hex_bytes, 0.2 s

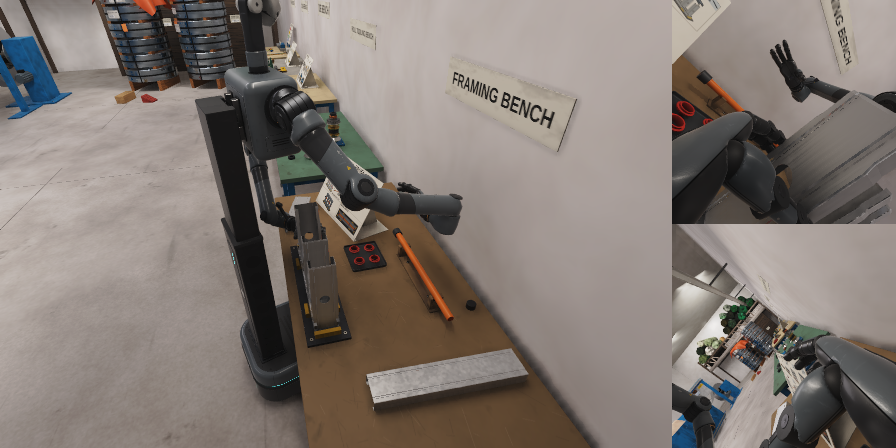R 207 655 1116, -93 2 36, 36 -1 93, 96, tips 17 -18 119, 30 111 121, 6 112 122, -19 112 118. L -126 795 1073, 21 -9 -97, -98 1 -22, 84, tips 16 9 123, 28 -92 125, 6 -92 125, -17 -92 122. Base. Camera 984, -2 57 82, 100 3 0

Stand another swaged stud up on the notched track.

8008008008008008000008008008008008008008008008008008008007EA7F889E7F67268004788008008007F37FE800800800800800800800800800800
